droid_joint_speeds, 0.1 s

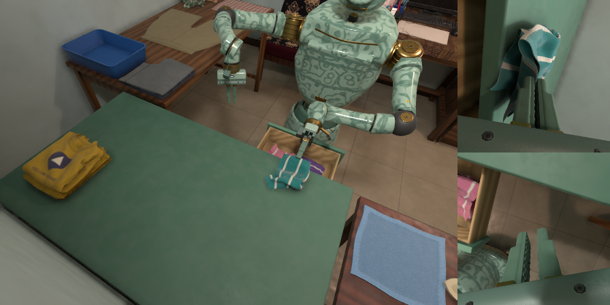R joints 121 63 -98 104 -111 92 -18, 569 -310 891, 20 16 -97, 51 -86 -4, 10. L joints 88 19 -96 104 35 -104 38, 640 31 808, 91 1 -41, 41 0 91, 2. Torso joints 167. Base. Camera 1311 67 1541, -57 -29 -77, -49 87 3

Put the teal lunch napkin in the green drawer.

[0.00, 0.00, 0.00, 0.01, 0.00, 0.00, 0.00, 0.91, 0.24, 0.04, 0.31, -0.07, 0.69, 0.18, -0.43, 1.00, 0.000, 0.000, 0.000, 0.00]
